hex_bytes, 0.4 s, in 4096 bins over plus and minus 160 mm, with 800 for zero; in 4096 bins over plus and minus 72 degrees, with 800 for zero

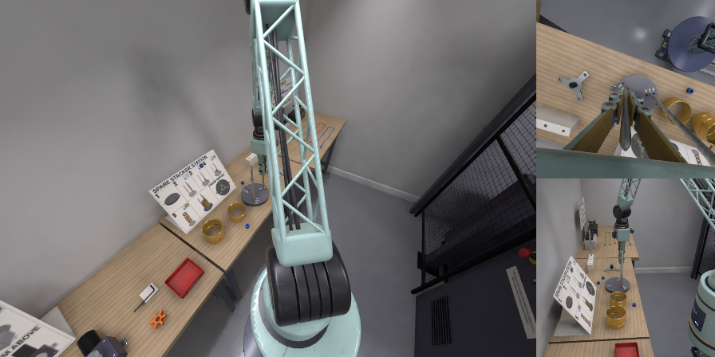R -31 715 803, 0 100 0, -36 0 -93, 11. Camera 908, 0 70 72, 100 0 0

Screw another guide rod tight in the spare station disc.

8008048028027FFBE8FFC
